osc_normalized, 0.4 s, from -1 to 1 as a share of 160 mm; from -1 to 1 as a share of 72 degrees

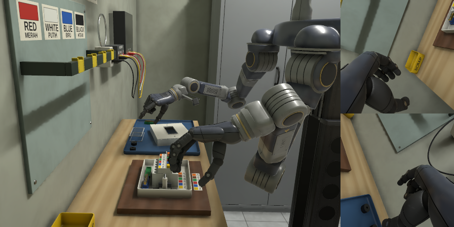R 542 -171 142, 54 5 -84, 62 65 44, 51, tips 14 1 124, 15 91 126, 6 43 74, -10 40 66, -22 39 59. L 415 423 197, 42 27 -86, -84 48 -26, 46, tips 15 -16 124, 21 -77 125, 4 -78 125, -12 -78 122, -27 -80 109. Base. Camera 468 980 483, -1 -96 -26, -100 1 2

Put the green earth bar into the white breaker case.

[0.023, -0.594, -0.043, 0.029, 0.008, -0.203, -0.07, 0.000, 0.000, 0.000, 0.000, 0.000, 0.000, 0.000, 0.000, 0.000, 0.000, 0.000, 0.000, 0.000, 0.000, 0.000, 0.000, 0.000, 0.000, 0.000, 0.000, 0.000, 0.04, 0.000, 0.000, 0.000, 0.000, 0.000, 0.000, 0.000, 0.000, 0.000, 0.000, 0.000, 0.000, 0.000, 0.000, 0.000, 0.000, 0.000, 0.000]
